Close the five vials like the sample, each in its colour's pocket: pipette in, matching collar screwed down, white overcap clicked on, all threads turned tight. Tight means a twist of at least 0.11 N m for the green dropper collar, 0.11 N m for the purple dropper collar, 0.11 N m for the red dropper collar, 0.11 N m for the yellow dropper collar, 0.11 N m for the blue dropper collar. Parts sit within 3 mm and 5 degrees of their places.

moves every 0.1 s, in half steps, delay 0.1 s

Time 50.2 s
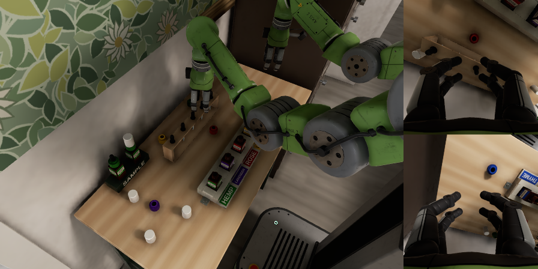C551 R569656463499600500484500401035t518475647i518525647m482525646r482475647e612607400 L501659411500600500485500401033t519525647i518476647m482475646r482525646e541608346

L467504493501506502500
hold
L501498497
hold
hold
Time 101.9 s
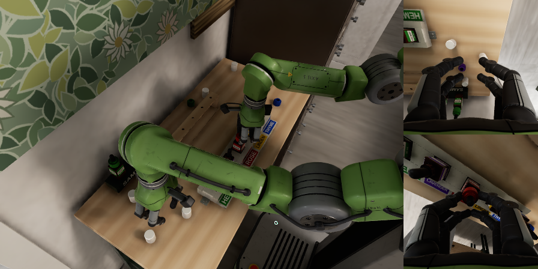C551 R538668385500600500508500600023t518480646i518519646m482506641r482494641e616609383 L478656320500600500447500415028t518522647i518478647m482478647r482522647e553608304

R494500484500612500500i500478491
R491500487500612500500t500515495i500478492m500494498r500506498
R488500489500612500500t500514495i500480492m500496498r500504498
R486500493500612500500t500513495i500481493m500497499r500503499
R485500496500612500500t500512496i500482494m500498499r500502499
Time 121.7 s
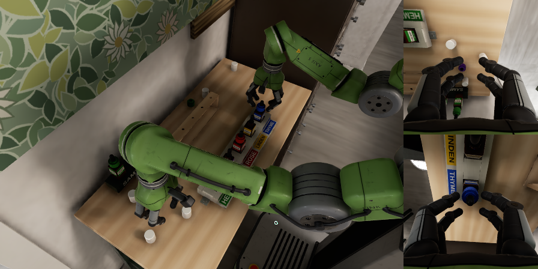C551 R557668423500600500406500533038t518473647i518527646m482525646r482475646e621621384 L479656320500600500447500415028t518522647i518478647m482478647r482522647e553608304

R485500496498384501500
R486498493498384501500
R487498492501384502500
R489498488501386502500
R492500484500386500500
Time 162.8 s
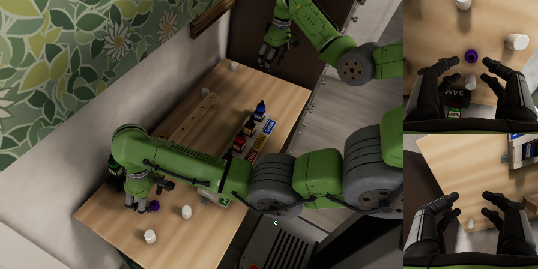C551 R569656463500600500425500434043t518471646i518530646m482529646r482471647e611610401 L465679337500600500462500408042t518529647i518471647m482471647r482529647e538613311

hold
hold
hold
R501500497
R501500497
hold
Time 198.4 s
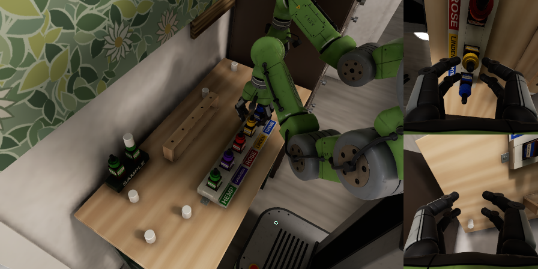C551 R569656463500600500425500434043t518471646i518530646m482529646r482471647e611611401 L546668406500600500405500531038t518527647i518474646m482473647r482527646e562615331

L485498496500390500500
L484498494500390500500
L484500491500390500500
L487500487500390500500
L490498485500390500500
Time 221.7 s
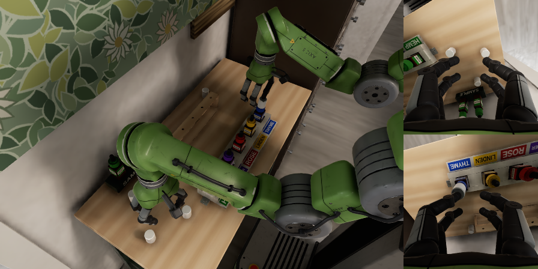C551 R548656417500600501433501426032t519476645i518525646m482525647r482475647e615615387 L479655320500600500418500443042t519529647i518471647m482472646r482529646e549619305

R503534498t500497503
R503520498t500496504
R504498499t500496505
R509484506t500496505
R519482518
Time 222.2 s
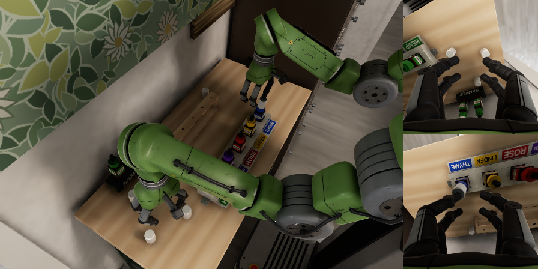C551 R548656417502600501433502426033t518476646i518525646m482525647r482475647e615615387 L479656320500600500418500443042t519529647i518471647m482472646r482529646e549619305

R526492521t500499500
R524506518t500502498
R517522511
R506530506
R499528503
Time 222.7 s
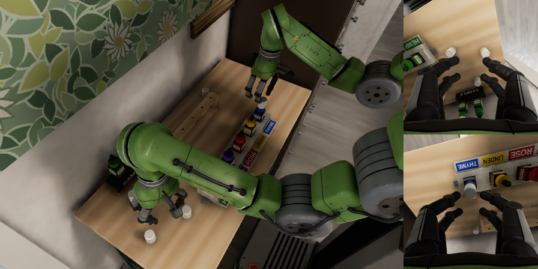C551 R552657421500600500433500426034t519475647i518525646m482525647r482475647e618615386 L479655320500600500418500443042t519529647i518471647m482472646r482529646e549619305

hold
R502502499
hold
hold
hold
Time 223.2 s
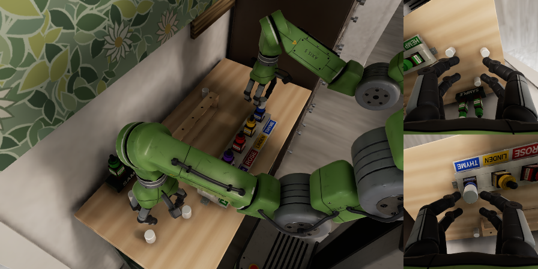C551 R552660422500600500433500426034t519475647i518525646m482525647r482475647e618616386 L478656320500600500418500443042t519529647i518471647m482472646r482529646e549619305

R502500499t500503500i500498500m500497500r500503500
Rt500505500i500496500m500495500r500505500
Rt500505500m500495500r500505500
Rt500505500i500496500m500495500r500505500
Ri500496500r500504500
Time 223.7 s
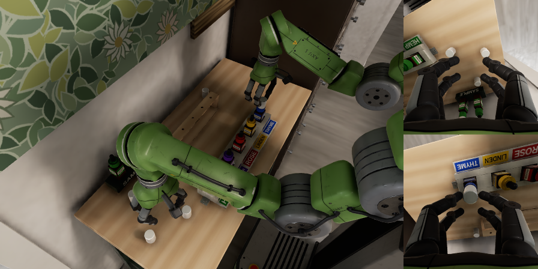C551 R552661422500600500433500426027t519479647i518522646m482521647r482479647e618617386 L478656320500600500418500443042t519529647i518471647m482472646r482529646e549619305

Rt500505498i500494498m500494498r500506498
Rt500510496i500486495m500486495r500514495
Rt500513495i500482493m500483493r500517493
Rt500511496i500484494m500488495r500511495
R502488499i500485495m500495498r500505498
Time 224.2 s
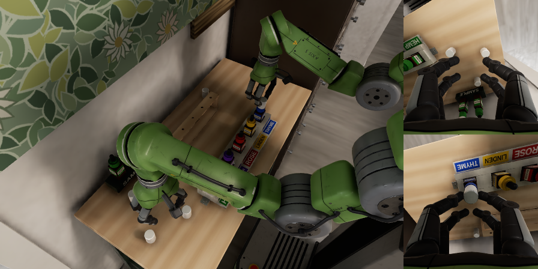C551 R552661422500600500433500426021t519482646i518519646m482508643r482492643e618617386 L478656320500600500418500443042t519529647i518471647m482472646r482529646e549619305

R502480499t500509497i500488496m500500501r500500501
R502484499t500507498i500490497m500502501r500498501
R503490501t500506499i500491498m500503502r500497502
Rt500505499i500493499m500504502r500496502
Rt500504499i500495499m500505502r500495502
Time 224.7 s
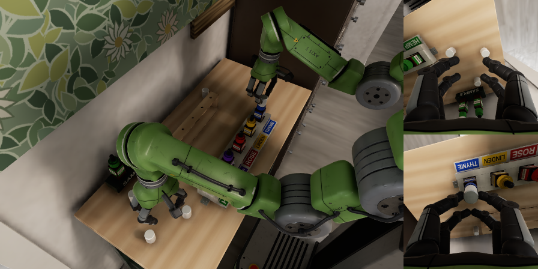C551 R552658422500600500433500426022t519482647i518520646m482508643r482492643e618616386 L478656320500600500418500443042t519529647i518471647m482472646r482529646e549619305

Rt500503499i500496499m500505502r500495502
Ri500496499m500504501r500495501
Rt500502499i500497499m500504501
R502500499r500497500
R502508499t500502499i500498499
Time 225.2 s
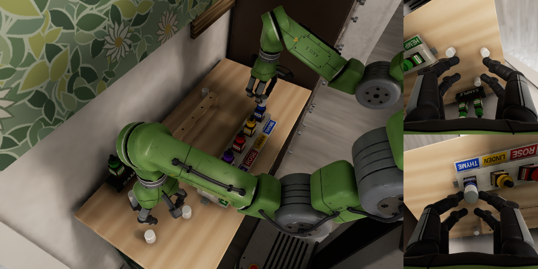C551 R552658422500600500433500426023t519482647i518521647m482514646r482485646e618616386 L478656320500600500418500443042t519529647i518471647m482472646r482529646e549619305

R502516499
R502514499t500503499i500495498m500499499r500501500
R502508499t500505498i500492497m500496498r500504499
Rt500506498i500490497m500495498r500506498
Rm500495499
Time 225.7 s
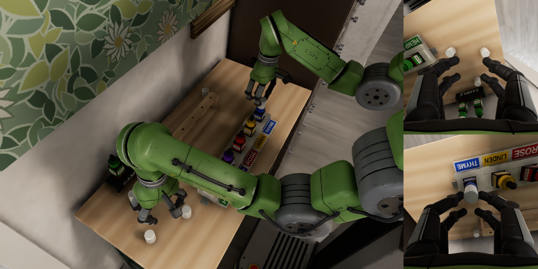C551 R552660422500600500433500426023t519482647i518520646m482514645r482485645e618617386 L478656320500600500418500443042t519529647i518471647m482472646r482529646e549619305

Rt500507498i500490497m500496499r500504499
Ri500491498
R503500501t500505498i500494498m500499500r500501500
R503502501t500501499i500498499m500501500r500499500
Rt500499500i500501500m500502500r500498500
Rt500498500m500503500r500497500
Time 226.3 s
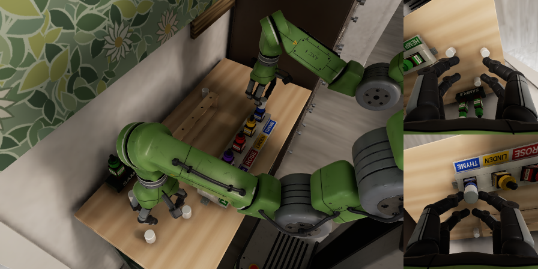C551 R552661422500600500433500426022t519482646i518520646m482509644r482490644e618617386 L478656320500600500418500443042t519529647i518471647m482472646r482529646e549619305

Rt500498500i500502500m500503500r500497500
R502498499t500498500i500503500m500504500r500496500
R500494500t500495500i500506500m500509501r500492501
R492484506t500492500i500509500m500514502r500487502
R478478517501498502500i500506500m500513502r500487502
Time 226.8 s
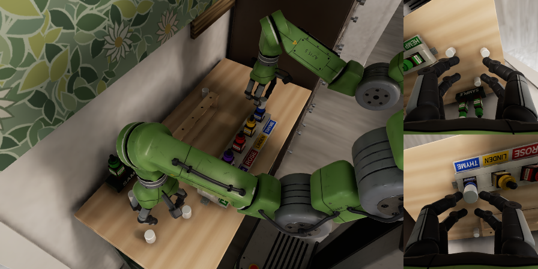C551 R552660422500600500433500426032t519477647i518525646m482516644r482484644e618617386 L478656320500600500418500443042t519529647i518471647m482472646r482529646e549619305

R446484541502494503500i500503500m500510502r500490502
R417498560503492505500
R401508571504490507500
R396514574504488507500
R396518574506488508500r500499500
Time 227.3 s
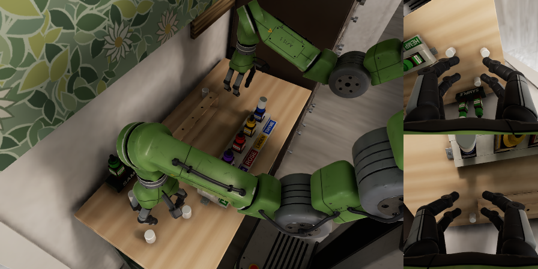C551 R533659436497600502438500421042t519471647i518529646m482528647r482472647e602614395 L478656320500600500418500443042t519529647i518471647m482472646r482529646e549619305

R397524573507490510500
R403538567507490510500
R411550562506490508500
R438556544504494507500
R466552525503496505500
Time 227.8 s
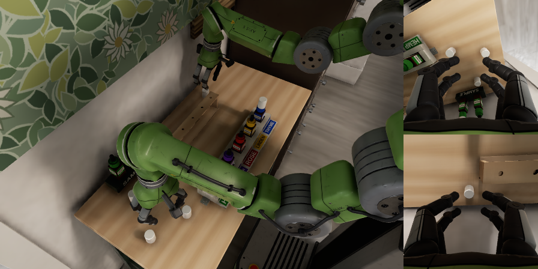C551 R507669454492600505446500416042t519471647i518529646m482528647r482471647e580605409 L478656320500600500418500443042t519529647i518471647m482472646r482529646e550619305

R488534508
R498512501
hold
hold
hold
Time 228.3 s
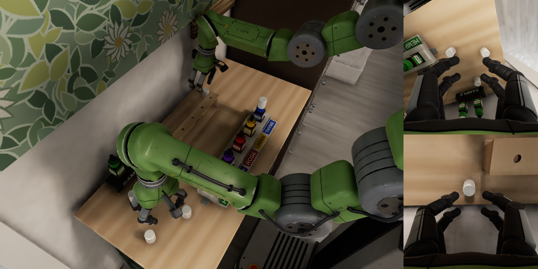C551 R504675456490599506447500415042t519471647i518529646m482528647r482471647e576603412 L478656320500600500418500443042t519529647i518471647m482472646r482529646e550619305

hold
R503514501
R507530503
R508536502
R506532501
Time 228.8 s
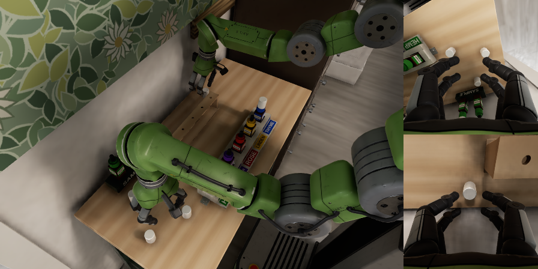C551 R504680456490599506447500415042t519471647i518529646m482528647r482471647e575603412 L478656320500600500418500443042t519529647i518471647m482472646r482529646e549619305

R504520499
hold
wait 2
Rt500503500i500498500m500497500r500503500
Rt500508500i500492500m500492500r500508500
Rt500511500i500489500m500489500r500511500
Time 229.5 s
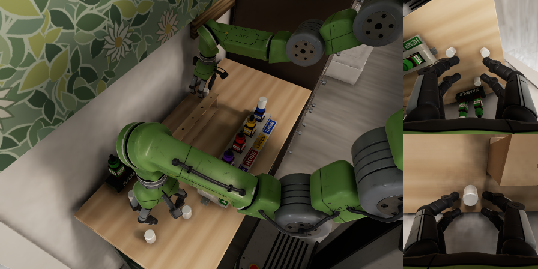C551 R504683456490599506447500415041t519472647i518529646m482528647r482472647e575602413 L478656320500600500418500443042t519529647i518471647m482472646r482529646e550619305

Rt500504499i500494499m500494499r500506499
Rt500501500i500499500m500499500r500501500
Rt500501500i500499500m500499500r500501500
Rt500508498i500491497m500491497r500509497
Rt500514496i500482494m500481494r500519494
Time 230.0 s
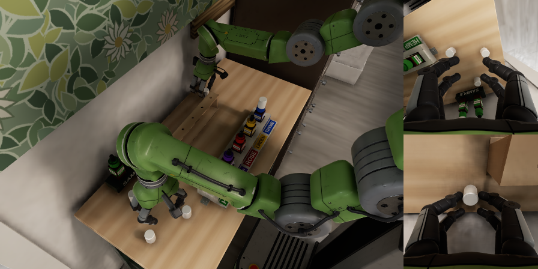C551 R504683456490599506447500415026t519479646i518522646m482520646r482479646e575602413 L478656320500600500418500443042t519529647i518471647m482472646r482529646e549619305

Rt499500500i500500501m500501500r500499500
Rt500505498i500492498m500498499r500502499
R502494499t500510496i500484495m500495498r500505498
R503472498t500512495i500482493m500488495r500512495
R506444494t500512495i500482493
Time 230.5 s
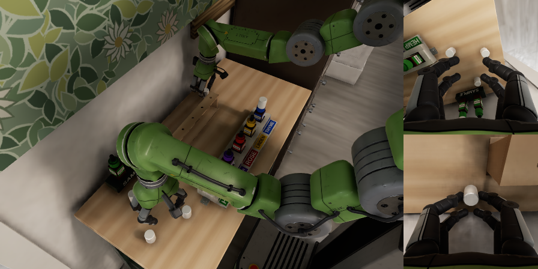C551 R504683456490599506447500415022t518482646i518520646m482511643r482489643e575602413 L478656320500600500418500443042t519529647i518471647m482472646r482529646e550619305

R514414481t500512496i500483494m500495499r500505499
R526396463t500510497i500485495m500497500r500503500
R544402440i500486495m500499500r500501500
R559422420t500508497i500488496m500501500r500499500
R569446406t500506498i500491497m500503501r500497501
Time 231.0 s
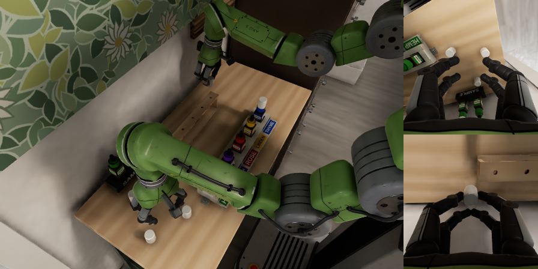C551 R509662449489599507447500415021t518482646i518519646m482506643r482493643e583608406 L478656320500600500418500443042t519529647i518471647m482472646r482529646e550619305

R572464399t500505499i500494499m500505502r500495502
R574474395t500504499i500495499
R574480395
R574484395m500503501r500497501
R572490399t500503499i500495499m500503501r500497501
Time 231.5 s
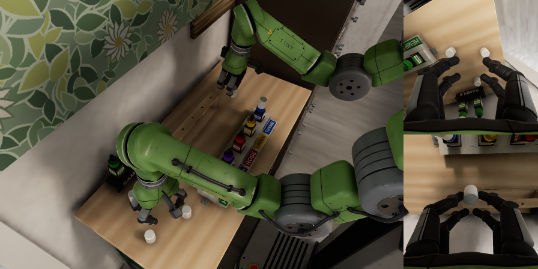C551 R528652423489599507447500415022t518482647i518520647m482511645r482488645e603615391 L478656320500600500418500443042t519529647i518471647m482472646r482529646e549619305

R559504420i499496499
R543516442
R522514468i499495498
R508508490i499495498
Ri499494498m500499500
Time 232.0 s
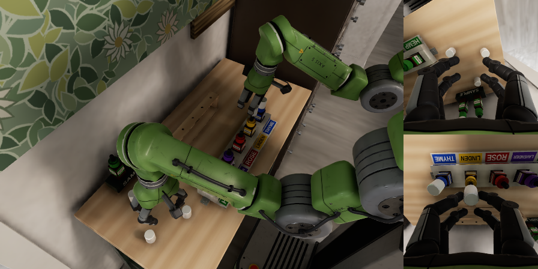C551 R541652404490599507447500415023t518482647i518520647m482514645r482486645e618617384 L478656320500600500418500443042t519529647i518471647m482472646r482529646e549619305

Rt500504499i499494498m500499499r500501499
Ri499493498m500498499r500502499
Ri499493498
R504500499501500502500t500505499i499493498m500498500r500502500
R504506499502500503500t500505498i499493498
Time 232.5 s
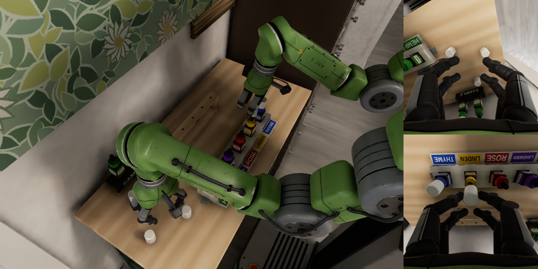C551 R541653404490599506447500415022t518481647i518520646m482512645r482487645e618617384 L478656320500600500418500443042t519529647i518471647m482472646r482529646e549619305

R506514498504500507500i499493498
R504520499t500504498i499495498m500502500r500499500
R504526499t500503499i499496499m500503501r500497501
R502528499i499496499
R502524499t500504499i499493498m500499500r500500499
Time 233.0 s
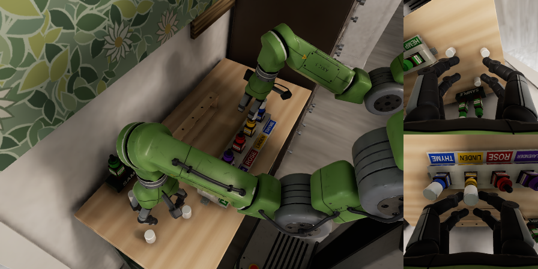C551 R542657404487599509447500415023t518482646i518520646m482512645r482488645e622619383 L478656320500600500418500443042t519529647i518471647m482472646r482529646e549619305

R502512499t500505499i499492498m500497499r500503499
R503504501t500506499i499491498
Ri499492498
Rt500505498i499493498m500501500r500500501
Rt500503499i499495499r500499501
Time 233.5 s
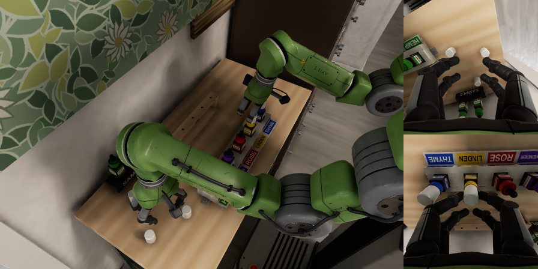C551 R542661404487599509447500415022t518482647i518520647m482511645r482489644e623619383 L478656320500600500418500443042t519529647i518471647m482472646r482529646e549619305

Rt500501500i500498500m500501500r500499500
R502502499t500499500i500501500
R502500499t500499500i500501500m500501500r500499499
Rt500498500i500502500m500502500r500498500
R503498501t500498500i500503500m500503500r500497500
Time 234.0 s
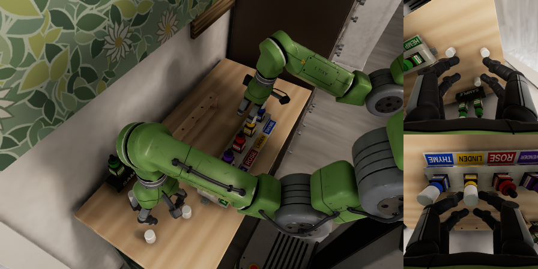C551 R542661404487599509447500415025t518480647i518521647m482512645r482488644e623619383 L478656320500600500418500443042t519529647i518471647m482472646r482529646e549619305

R503494501t500495500i500506500m500508501r500492501
R500478500i500504499m500510501r500490501
R499464498i500502500m500509502r500491502
R494466492494500492500t500499499m500506501r500494501
R487478484489500483500i500499500
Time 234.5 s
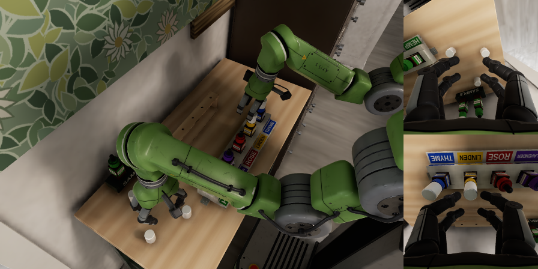C551 R541656404487599508447500415035t518475647i518526647m482522646r482478646e622619384 L478656320500600500418500443042t519529647i518471647m482472646r482529646e549619305

R482486481488500482500m500502500
R485492481490500485500r500499500
R490498485494500492500
R496506491
R501516494
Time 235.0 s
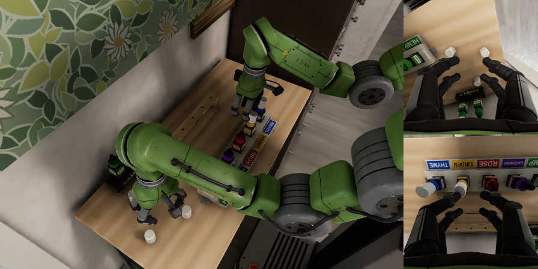C551 R538654399500600500447500415034t518475646i518525646m482525646r482476646e610615386 L478656320500600500418500443042t519529647i518471647m482472646r482529646e549619305

R504526499
R504530502
R504536502t500499501
R504536499
R504530499t500496504
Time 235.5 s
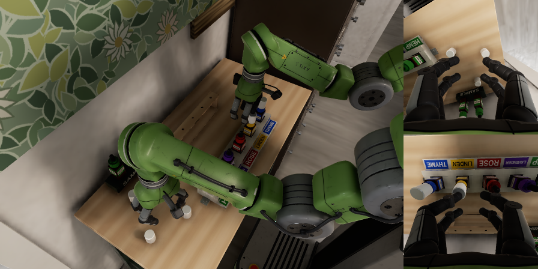C551 R537657399500600502447501415031t519478643i518525646m482525646r482475646e610616386 L479655320500600500418500443042t519529647i518471647m482472646r482529646e549619305

R504510499t500495505
R507488503
R513484513t500495504
R519486526t500497502
R521498524t500501499
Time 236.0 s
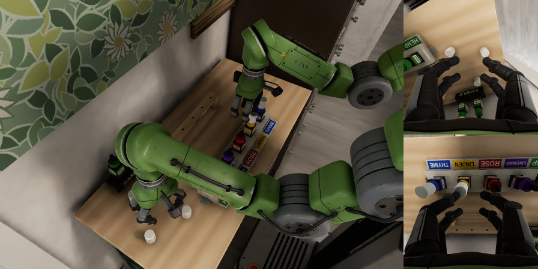C551 R538655401501600501447501415037t519473648i518525646m482525646r482475646e610615386 L478656320501600500418500443042t519529647i518471647m482472646r482529646e549619305

R519514518t500503498
R511528509
R501530502
R497520499
hold
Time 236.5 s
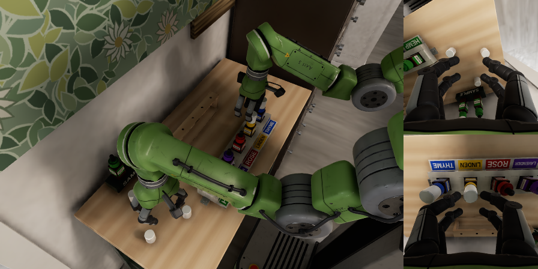C551 R541660404500600500447500415034t519475647i518525646m482525646r482475646e613617386 L478656320500600500418500443042t519529647i518471647m482472646r482529646e549619305

hold
hold
hold
hold
Rt500505500i500495500m500496500r500504500
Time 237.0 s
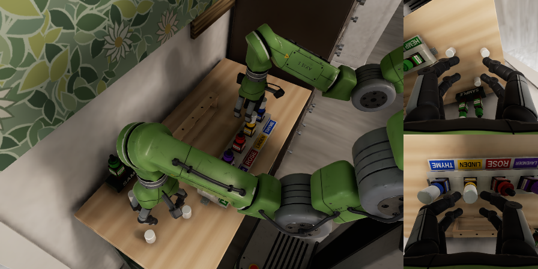C551 R541660404500600500447500415034t519475647i518525646m482525646r482475646e614618386 L478656320500600500418500443042t519529647i518471647m482472646r482529646e549619305

hold
Rt500505500m500496500r500504500
Rt500504500i500495500m500496500r500504500
Rt500503499i500496499m500496499r500504499
Rt500509497i500487496m500488496r500512496
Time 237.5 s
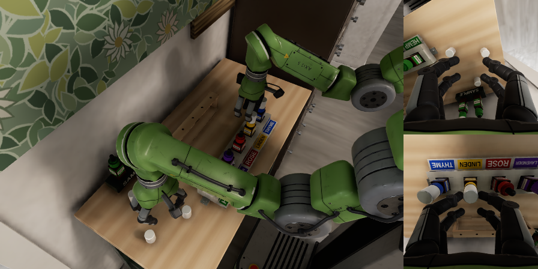C551 R541660404500600500447500415024t519480647i518520647m482520646r482480646e614618386 L478656320500600500418500443042t519529647i518471647m482472646r482529646e549619305

Rt500515494i500479491m500481492r500519492
Rt500515494i500479491m500483493r500517493
R503494501t500515494i500479492r500511496
R503484501t500513495i500482493m500496499r500504499
R502482499t500511496i500484494m500498500r500501500
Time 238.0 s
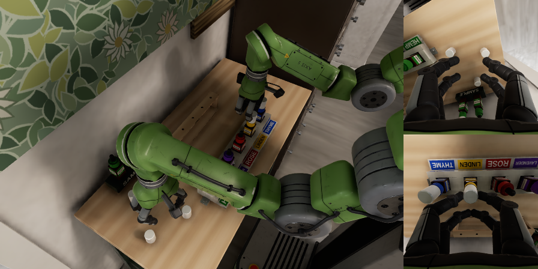C551 R541660404500600500447500415021t519482646i518518646m482506641r482494641e614617386 L478656320500600500418500443042t519529647i518471647m482472646r482529646e549619305

R502488499t500510497i500486496m500500501r500499501
R503494501t500509497i500488496m500501501r500498501
R503496501t500508498i500489497m500502502r500497502
Rt500507498i500491497m500504501r500496501
Rt500505499i500493498m500505502r500495502
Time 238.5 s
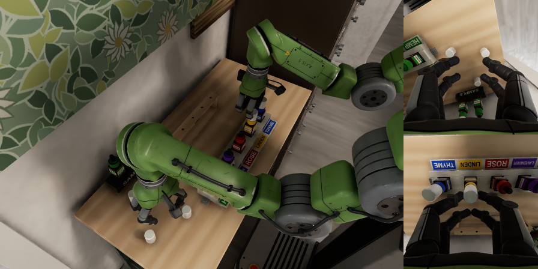C551 R541658404500600500447500415021t519482647i518519647m482508643r482491643e613617386 L478656320500600500418500443042t519529647i518471647m482472646r482529646e549619305

Rt500504499i500494499m500506502r500495502
R502504499t500503499i500496499m500506502r500494502
R502514499i500497499
R503516501t500503499m500504501r500496501
R503510501
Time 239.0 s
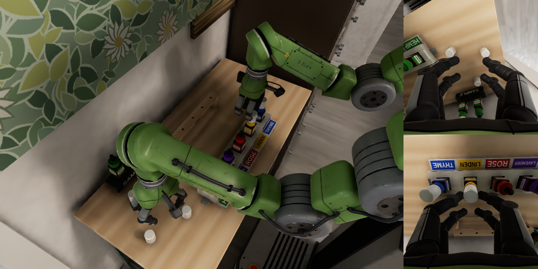C551 R541660404500600500447500415023t519481647i518520647m482515646r482484645e613617386 L478656320500600500418500443042t519529647i518471647m482472646r482529646e549619305

R503504501t500504499i500494498m500499500r500501500
Rt500505498i500492498m500497499r500503499
Rt500506498m500495499r500504499
Ri500492498m500497499
hold
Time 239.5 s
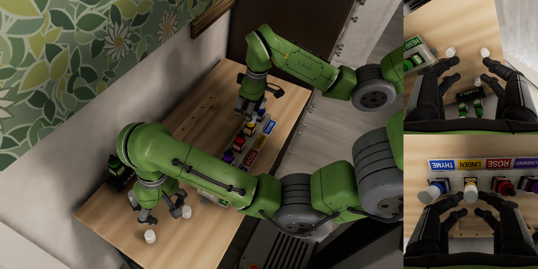C551 R541660404500600500447500415022t519482647i518519647m482514645r482486645e614618386 L478656320500600500418500443042t519529647i518471647m482472646r482529646e549619305

R502502499t500503499i500496499r500500499 L496510498500494500500
Rt500499500i500500501m500501500r500499500 L484526494500484500500
Ri500501500m500503500r500498500 L467550486501470502500
Rt500498500i500502500m500504501r500497501 L449574481501456502500
Rt500498500i500502500m500504501r500496501 L446578481500454500500
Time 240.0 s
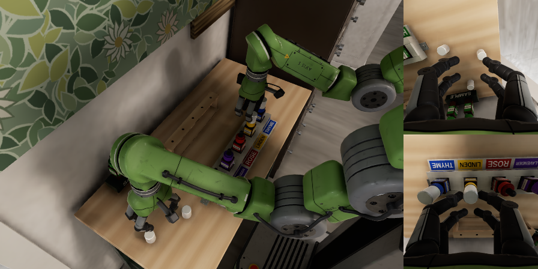C551 R541661404500600500447500415024t519480647i518521647m482514645r482486645e614618386 L473664318500600500428500431042t519529647i518471647m482472646r482529646e547620305

R500498500t500497500i500503500m500504501r500496501 L457564483499462503500
R504486502t500496500i500504500m500507501r500493501 L476540489499474503500
R506466506m500507501r500493501 L492518496
R517454525r500494501
R531452557m500504500
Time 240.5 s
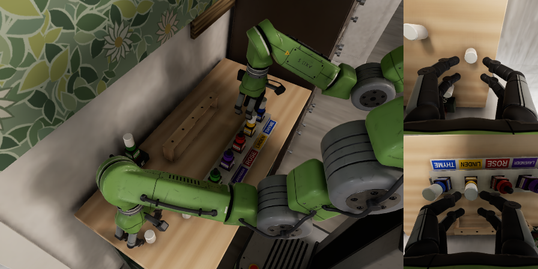C551 R541656405499600500447500415033t519475647i518525647m482522646r482478646e613617386 L465676315501600500447500415042t519529647i518471647m482472646r482529646e541619304

R541464583r500498500
R547480599
R551494605r500499500 L500498500
R552504607
R552510607
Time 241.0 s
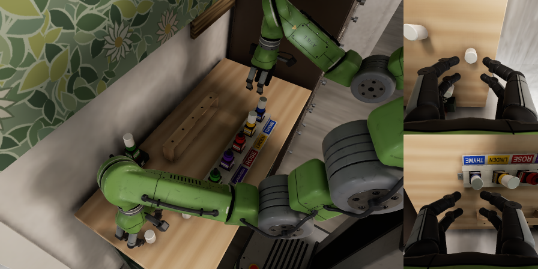C551 R553650429499600499447499415034t519475647i518525647m482525646r482476646e614612388 L465676315500600500447500415042t519529647i518471647m482472646r482529646e541619304

R552514607
R551516605
R549518599
R542516585
R532512563
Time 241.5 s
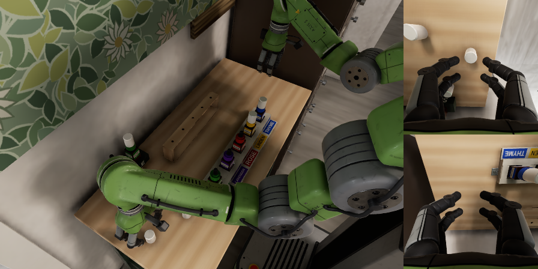C551 R566654456500600499447499415034t519475647i518525647m482525646r482475646e612612396 L465676315500600500447500415042t519529647i518471647m482472646r482529646e541619304

R520506537
Re499474506
Re499474498
R501498497
R502500499
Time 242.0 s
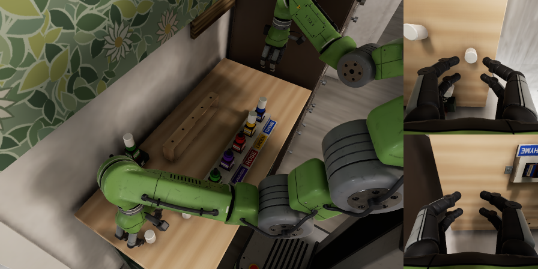C551 R569655463500600500447500415034t519475647i518525647m482525646r482475646e611611401 L465676315500600500447500415042t519529647i518471647m482472646r482529646e541619304

L500508500
L500522500
Re500478500 L500532500
Re500478500 L502536499
L502528499
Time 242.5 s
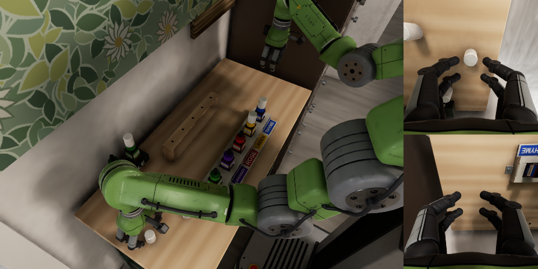C551 R569656463500600500447500415034t519475647i518525647m482525646r482475646e611611401 L464681315500600500447500415042t519529647i518471647m482472646r482529646e541619304

Re498486501
hold
hold
hold
Lt500494500i500507499m500505500r500495500
Lt500489500i500511499m500511500r500489500
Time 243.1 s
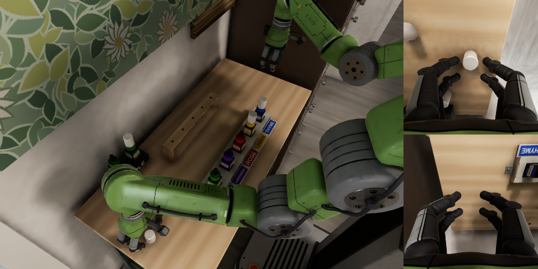C551 R569656463500600500447500415034t519475647i518525647m482525646r482475646e611609400 L464684315500600500447500415042t519529647i518471647m482472646r482529646e541619304

Lt500497499i500506498m500504499r500496499
Lt500492498i500513497m500512497r500488497
Lt500497500i500503500m500502500r500498500
Lt500497501i500502501m500502501r500498501
Lt500499500i500501500m500499501r500501501
